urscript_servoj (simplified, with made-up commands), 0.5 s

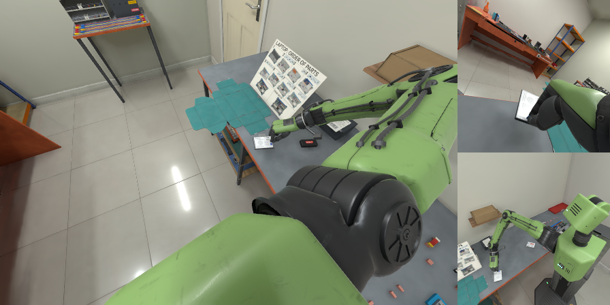R joints -52 94 87 38 55, 360 -438 85, 12 13 -98, 62 77 18, 0, tips 15 41 124, 17 51 126, 6 45 63, -10 43 56. Torso joints 743. Base. Camera 107 -36 683, 44 -27 -86, -53 -85 0
servoj([-0.9114, 1.6473, 1.5168, 0.6585, 0.9621])
rq_move(255)
set_thumb([0.015, 0.041, 0.124])
set_index([0.017, 0.051, 0.126])
set_middle([0.006, 0.045, 0.063])
set_ring([-0.010, 0.043, 0.056])
set_torso([0.743])
set_base([0.000, 0.000, 0.0000])

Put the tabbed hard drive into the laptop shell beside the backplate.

servoj([-0.8914, 1.5962, 1.5638, 0.6147, 0.9570])
set_thumb([0.019, 0.062, 0.115])
set_index([0.021, 0.030, 0.116])
set_middle([0.006, 0.045, 0.062])
